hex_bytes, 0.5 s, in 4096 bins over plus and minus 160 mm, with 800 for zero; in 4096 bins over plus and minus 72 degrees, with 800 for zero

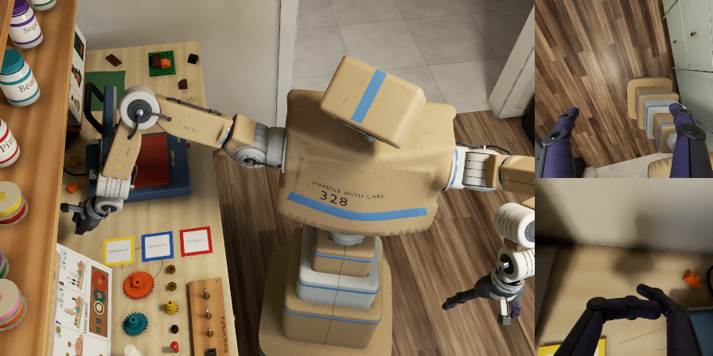R -527 1303 795, -62 78 9, -8 -18 98, 0, tips 0 29 105, 0 26 146. L 493 1129 481, 0 100 0, -99 0 13, 126, tips 0 75 146, 0 -74 147. Base. Camera 1356, 1 80 60, 100 -1 0

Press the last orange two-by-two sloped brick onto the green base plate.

88E9A88E86DA7B3915FFF8008008008008008007FC7FF7FF800800800000800800800800800800800800800
